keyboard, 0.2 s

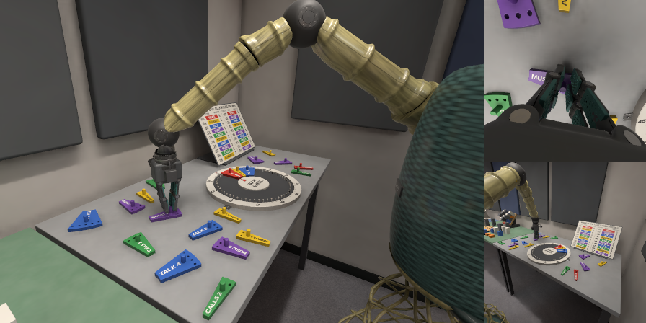R -218 393 676, 1 100 0, 83 0 55, 14. Camera 417, 2 33 94, 100 -5 0

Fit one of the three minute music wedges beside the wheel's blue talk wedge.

> x14
